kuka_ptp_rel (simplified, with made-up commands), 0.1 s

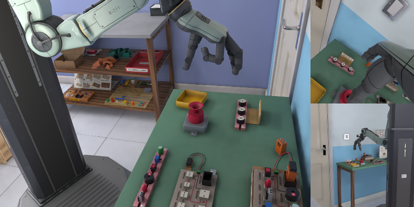R joints -36 5 111 -7 -79 12, 510 305 191, 1 2 -100, 92 40 2, 115, tips 19 -13 148, 30 123 150, 8 125 150, -13 49 80. Torso joints 680. Base. Camera 897 -296 529, -61 58 -53, 73 67 -10

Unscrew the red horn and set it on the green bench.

PTP_REL {A1 -0.69, A2 -0.33, A3 0.15, A4 -1.76, A5 -0.02, A6 2.57}
GRIP(101.6)
SET_thumb({thumb_x 0.0, thumb_y 3.0, thumb_z 0.1})
SET_index({index_x 0.0, index_y -3.5, index_z 0.0})
SET_middle({middle_x 0.0, middle_y -3.2, middle_z 0.0})
